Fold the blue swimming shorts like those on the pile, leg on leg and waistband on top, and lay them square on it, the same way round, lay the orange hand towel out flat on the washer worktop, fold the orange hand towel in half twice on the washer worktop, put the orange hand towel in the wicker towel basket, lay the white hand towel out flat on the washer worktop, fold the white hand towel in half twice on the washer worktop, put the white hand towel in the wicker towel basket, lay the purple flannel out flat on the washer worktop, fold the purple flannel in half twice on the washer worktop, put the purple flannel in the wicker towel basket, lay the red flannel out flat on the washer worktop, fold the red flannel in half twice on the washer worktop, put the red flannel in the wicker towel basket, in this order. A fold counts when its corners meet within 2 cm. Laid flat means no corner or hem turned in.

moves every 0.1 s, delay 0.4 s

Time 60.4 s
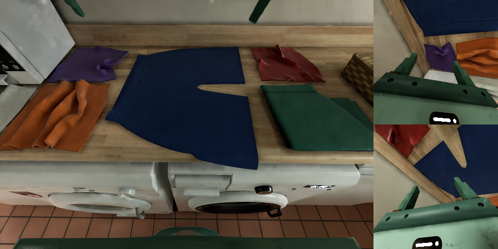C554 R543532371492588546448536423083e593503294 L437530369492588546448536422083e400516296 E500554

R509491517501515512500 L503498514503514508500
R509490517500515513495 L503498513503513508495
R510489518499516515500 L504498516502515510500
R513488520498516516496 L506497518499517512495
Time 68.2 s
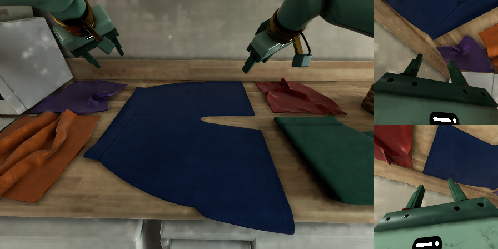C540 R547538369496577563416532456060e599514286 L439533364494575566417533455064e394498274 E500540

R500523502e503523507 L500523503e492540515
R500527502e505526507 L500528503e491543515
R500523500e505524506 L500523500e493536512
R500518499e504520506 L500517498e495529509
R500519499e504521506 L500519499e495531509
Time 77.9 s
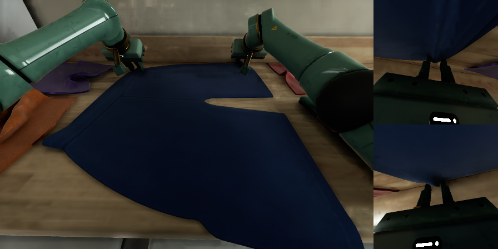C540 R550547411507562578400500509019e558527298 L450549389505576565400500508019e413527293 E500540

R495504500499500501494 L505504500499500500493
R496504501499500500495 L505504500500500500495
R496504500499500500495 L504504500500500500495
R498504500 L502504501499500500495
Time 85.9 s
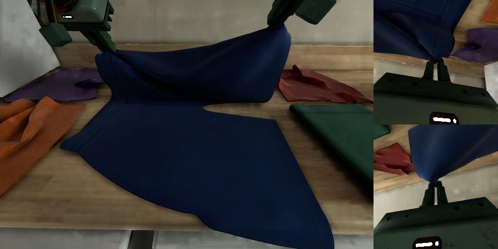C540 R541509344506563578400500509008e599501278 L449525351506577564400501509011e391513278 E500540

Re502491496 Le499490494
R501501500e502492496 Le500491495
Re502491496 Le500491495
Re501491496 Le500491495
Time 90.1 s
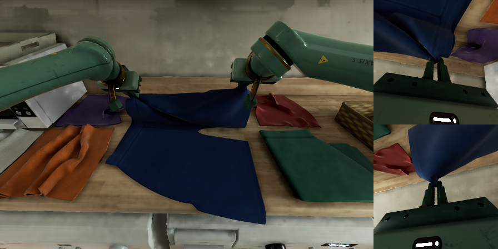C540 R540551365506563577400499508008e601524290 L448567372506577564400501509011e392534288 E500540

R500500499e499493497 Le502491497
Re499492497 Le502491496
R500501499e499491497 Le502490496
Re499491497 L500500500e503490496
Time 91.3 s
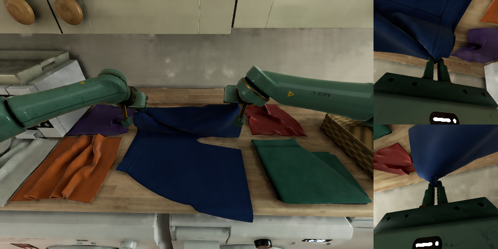C540 R540573373507563577400500508008e599533295 L448589380506577563400501509011e395544292 E500540

R501498499501500500500e495479499 Le504489497
Re494479499 L499499499e504490497
Re494479500 Le504490497
R500499499e493479500 Le505489497
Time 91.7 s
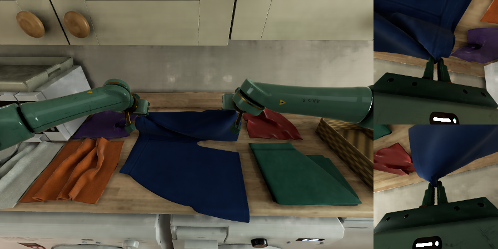C540 R540580375507563577400500509008e597533296 L448597382506577563400501509011e397547293 E500540

Re492479501 L500499499e506488497
R500498499e492479501 L500498499e506488498
Re493482501 Le505491498
Re494486501 Le504493499
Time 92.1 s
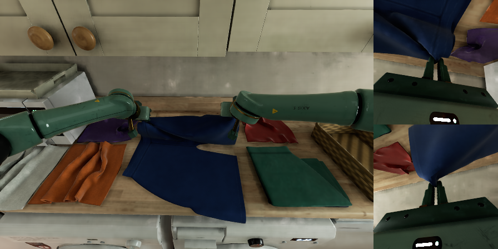C540 R540588377506563578400500509008e595534298 L448605384506577564400501509011e398552294 E500540

Re495488501 Le503494499
R500498499
Re496492501 Le501496500
L500498499
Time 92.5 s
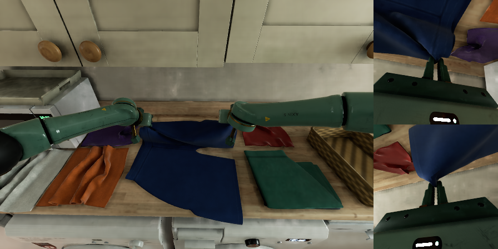C540 R540597378506563578400500509008e592534300 L448614386506577563400501509011e401556295 E500540

hold
hold
hold
hold
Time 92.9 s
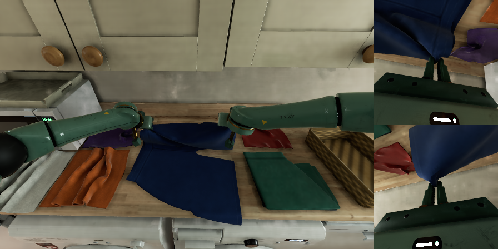C540 R540600379506563578400500508008e590533301 L448617386506577564400501509011e402557295 E500540

hold
hold
hold
hold
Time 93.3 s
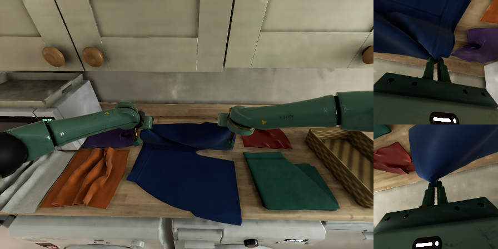C540 R540600379506563577400500509008e590533301 L448617386506577564400501509011e402557295 E500540

R500496492498500500500 L499497495503499500500
R499492484495500500500 L499494490506499500500
R497488477493500500500 L498493485509500499500
R497488472491500500500 L498493483511500499500
R497490470490500501500e506481494 L498493482512499499500
R497493470490501501500 L499495482512499499500
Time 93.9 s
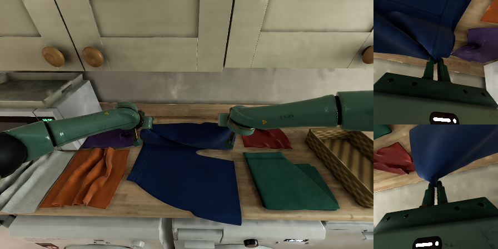C540 R540599376506565576400500508008e591531300 L448616385506575566400500508011e399557294 E500540

R497496471491501500500 L499497482513500499500
R497500471491500500500 L498499482513500499500
R498501471492500501500 L497499482512500499500
R498500472493500501500 L498501483512500499500
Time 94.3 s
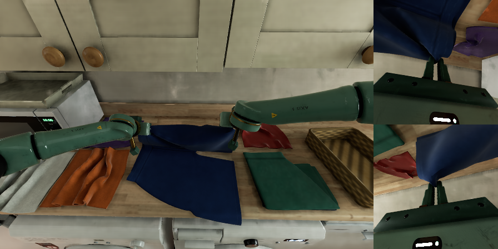C540 R539595365505573568400500508008e594525298 L447614378506564577400500508011e392562287 E500540

R498500475494500500500 L499502485511500499500
R498501479495501500500 L499503487510500500500
R498501484496500500500 L499503489507500500500
R499501489497500500500 L499503492505500499500
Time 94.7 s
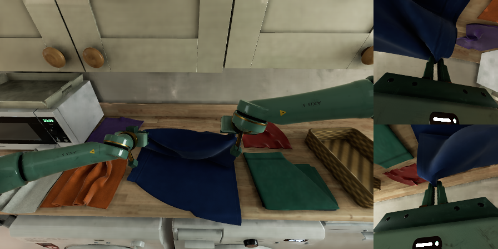C540 R538595354505580559400500508008e596523296 L447613371507551586400500508011e388566282 E500540

R500500494
R500499497
R500499499
hold
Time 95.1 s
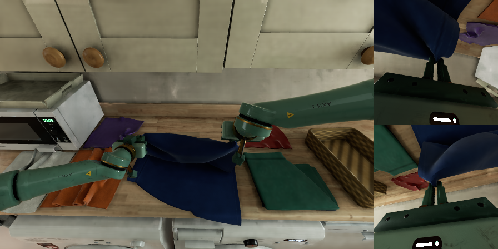C540 R538595345505584553400500509008e598522295 L447615365508538592400500508011e385572276 E500540

hold
hold
hold
R500500500
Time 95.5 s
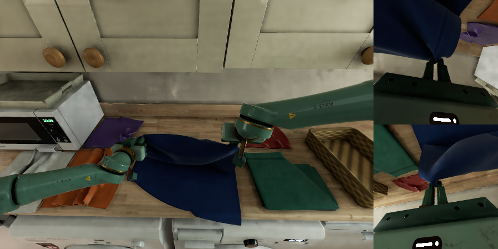C540 R537596344505585552400500509008e598522295 L447615364508536593400500508011e385573275 E500540

hold
R500500499
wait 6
R501499500
R502497505
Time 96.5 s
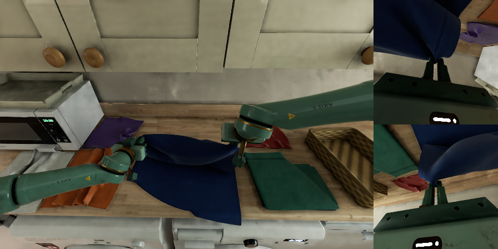C540 R537596344505585552400500509008e598522295 L447615365508536593400500508011e385573275 E500540

R504496511501500500500
R505495516
R506496519502500500500e499498500
R507497520
R507498520502500500500
R506500522502500500500
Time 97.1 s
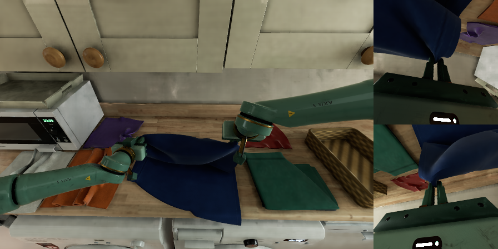C540 R538595347505585553400500509008e598522295 L447615365508536593400500508011e385573275 E500540

R506503524
R505506521502500499500
R504508515
R502512506
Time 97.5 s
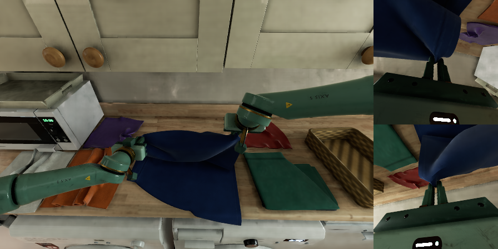C540 R541594356505584555400500509008e597523296 L447615364508536593400500508011e385573275 E500540

R500514500
R499516496
R499516494
R499514493
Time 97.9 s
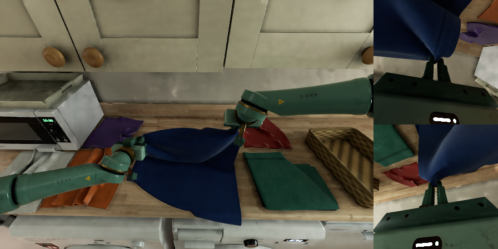C540 R543597364506583556400501509008e596526297 L447615364508536593400500508011e385573275 E500540

R499510493
R500505496
hold
hold
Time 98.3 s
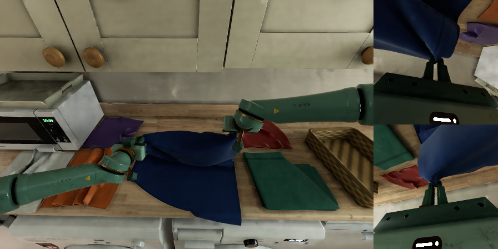C540 R542604363505582556400501509008e595530298 L447615364508536593400500508011e385573275 E500540

R500499499
hold
hold
hold
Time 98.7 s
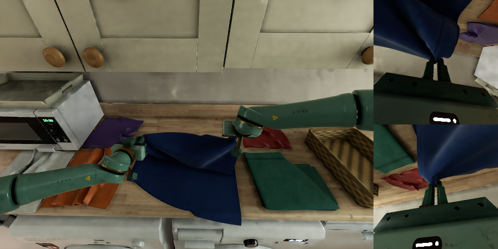C540 R542606362505582556400501509008e595531298 L447615364508536593400500508011e385573275 E500540

hold
hold
hold
hold
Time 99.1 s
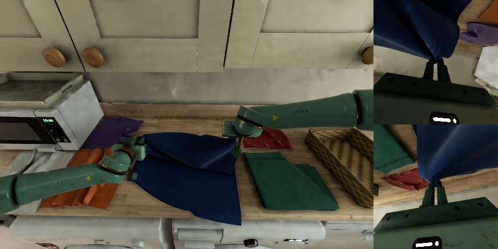C540 R542606362505582556400501509008e595531298 L447615364508536593400500508011e385573275 E500540

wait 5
R500494500
R500488500501500500500
R500483500e500487498
R500480500
R499478500
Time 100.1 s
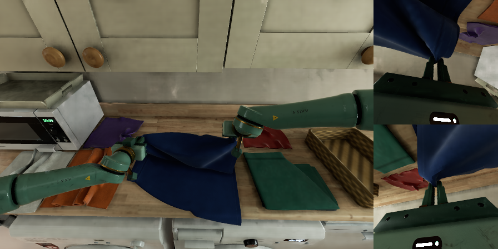C540 R542606362505582556400501509008e595531298 L447615364508536593400500508011e385573275 E500540

R500478501501500500500
R501479502502500500500
R502480503503500500500
R502482504503500499500
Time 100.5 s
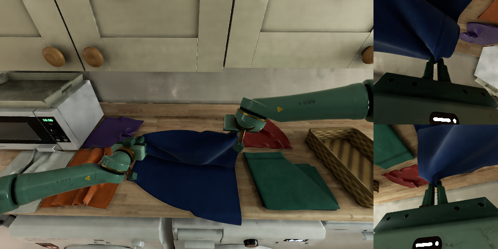C540 R542597362505582557400500509008e596525297 L447615364508536593400500508011e385573275 E500540

R502485506503500499500
R502488505503500499500
R502491504
R501495502502500500500
